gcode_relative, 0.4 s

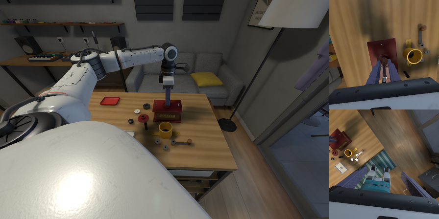R 370 -40 435, 0 0 -100, 0 -100 0, 128. L 481 416 121, 0 0 -100, -69 -72 0, 26. Base. Head 47 42. Camera 127 61 507, 51 54 -67, 73 -68 0

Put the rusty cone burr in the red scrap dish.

T2 G91 G1 X0.0 Y0.0 Z9.9 A0.0 B0.0 C0.0 S0.0
